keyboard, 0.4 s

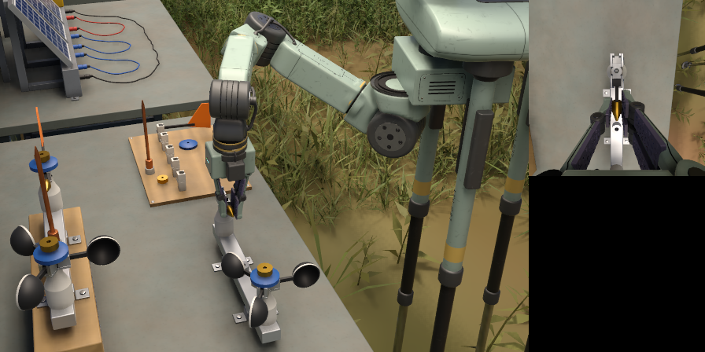R -74 730 1117, -4 99 12, 95 1 31, 14. Base. Camera 859, 0 51 86, 100 1 0

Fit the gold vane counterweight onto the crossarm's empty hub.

> f5 z14
